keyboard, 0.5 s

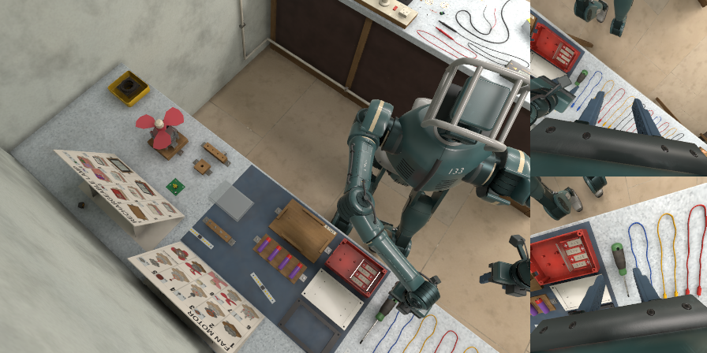R 429 1277 112, 0 100 0, 75 0 -66, 50. L 625 1065 146, 0 100 0, 97 0 -25, 50. Base. Camera 1422, 0 92 40, 100 0 0

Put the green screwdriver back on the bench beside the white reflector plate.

esc
